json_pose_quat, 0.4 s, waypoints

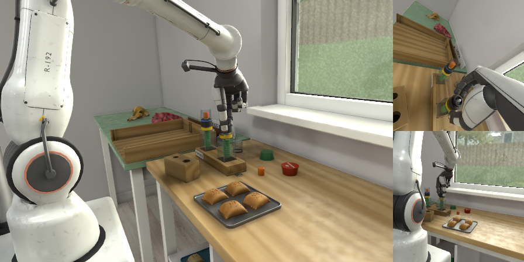R 582 221 978, 1 -1 -100, 58 82 0, 49, tips 21 31 176, 33 101 178, 9 101 177, -14 58 94, -30 56 84. Base. Camera 128 -556 1192, 39 88 -25, 90 -42 -7
{"arm": {"position": [0.582, 0.221, 0.978], "rotation": [0.008, 0.304, 0.953, -0.004], "gripper": 0.049, "thumb": [0.021, 0.031, 0.176], "index": [0.033, 0.101, 0.178], "middle": [0.009, 0.101, 0.177], "ring": [-0.014, 0.058, 0.094], "little": [-0.030, 0.056, 0.084]}, "base": [0.000, 0.000, 0.000]}

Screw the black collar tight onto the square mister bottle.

{"arm": {"position": [0.583, 0.221, 0.977], "rotation": [-0.001, 0.010, 1.000, -0.002], "thumb": [0.022, 0.032, 0.176]}}
